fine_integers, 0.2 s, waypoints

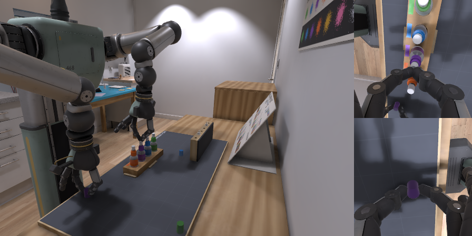R 361 -246 41, -4 1 -100, -100 1 4, 13, tips 0 -16 145, 23 78 145, 0 15 147, -23 78 145. L 416 -18 141, -11 0 -99, 99 0 -11, 0, tips 0 7 144, 23 -97 134, 0 -5 146, -23 -98 133. Base. Camera 815 -634 440, -36 89 -29, 92 38 2
36072,-24564,4092,21932,-22124,-524,1323,0,-1611,14462,2303,7797,14539,0,1481,14652,-2303,7760,14465,41634,-1814,14055,-21586,-21679,1267,0,0,686,14427,2303,-9697,13407,0,-479,14587,-2303,-9838,13264,0,0,0

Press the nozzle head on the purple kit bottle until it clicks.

36071,-24551,4097,21933,-22125,-524,18,0,-804,14188,2303,7787,14546,0,167,14140,-2303,7770,14457,41663,-1725,13590,-21589,-21682,1262,0,0,-439,13864,2303,-9097,13907,0,1216,13700,-2303,-9238,13764,-1,-9,-2
